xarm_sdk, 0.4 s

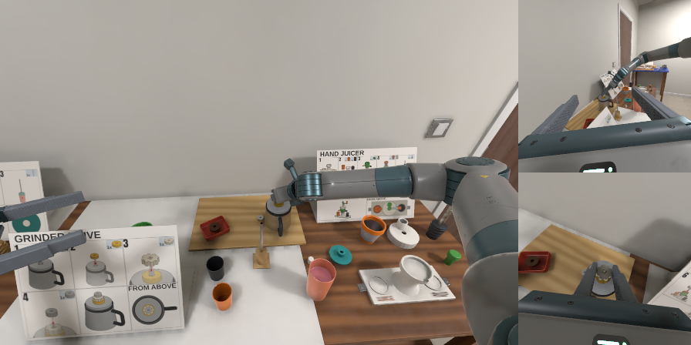R 701 -321 152, 69 1 -72, 1 -100 0, 36. L 540 198 401, 24 -97 -9, -97 -25 7, 128. Base. Camera 137 -31 727, 75 -28 -59, -35 -94 0
right.set_servo_cartesian([701.2, -320.7, 151.5, 179.8, -43.8, 0.8])
right.set_gripper_position(237)
left.set_servo_cartesian([540.2, 197.6, 401.3, 143.0, -83.3, -38.9])
left.set_gripper_position(850)
base.move(0.0, 0.0, 0.0)

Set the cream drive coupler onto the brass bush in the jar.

right.set_servo_cartesian([700.3, -321.3, 147.8, 180.1, -44.0, 3.7])
right.set_gripper_position(175)
left.set_servo_cartesian([540.4, 197.2, 401.2, 143.2, -83.3, -39.0])
base.move(0.1, 0.1, 0.0)
